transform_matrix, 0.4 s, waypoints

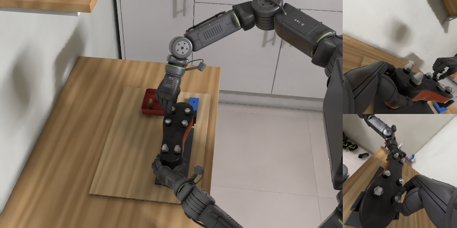R 557 -236 149, 0 -2 -100, 29 96 -2, 5, tips 12 26 103, 14 52 104, 6 37 59, -8 33 52, -17 33 47. L 532 -57 107, -1 -97 -26, -100 1 0, 59, tips 13 -5 105, 17 -77 106, 3 -77 106, -10 -75 102, -23 -73 92. Base. Camera 408 816 1118, 10 -72 -68, -99 -14 0
right matrix: -0.958 0.286 -0.005 0.557 0.286 0.958 -0.020 -0.236 -0.001 -0.020 -1.000 0.149; gripper: 0.005; thumb: 0.012 0.026 0.103; index: 0.014 0.052 0.104; middle: 0.006 0.037 0.059; ring: -0.008 0.033 0.052; little: -0.017 0.033 0.047
left matrix: -0.001 -1.000 -0.007 0.532 -0.258 0.007 -0.966 -0.057 0.966 0.001 -0.258 0.107; gripper: 0.059; thumb: 0.013 -0.005 0.105; index: 0.017 -0.077 0.106; middle: 0.003 -0.077 0.106; ring: -0.010 -0.075 0.102; little: -0.023 -0.073 0.092
base: 0.000 0.000 0.000

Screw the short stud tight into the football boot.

right matrix: -0.541 0.841 -0.004 0.557 0.841 0.541 -0.003 -0.236 -0.001 -0.005 -1.000 0.149; gripper: 0.000; thumb: 0.015 0.042 0.098; index: 0.016 0.036 0.098; middle: 0.006 0.037 0.054; ring: -0.008 0.033 0.049; little: -0.017 0.033 0.044
left matrix: -0.001 -1.000 -0.006 0.532 -0.258 0.006 -0.966 -0.058 0.966 0.000 -0.258 0.107; gripper: 0.044; thumb: 0.013 -0.036 0.100; index: 0.017 -0.063 0.106; middle: 0.003 -0.067 0.105; ring: -0.009 -0.070 0.102; little: -0.024 -0.074 0.092
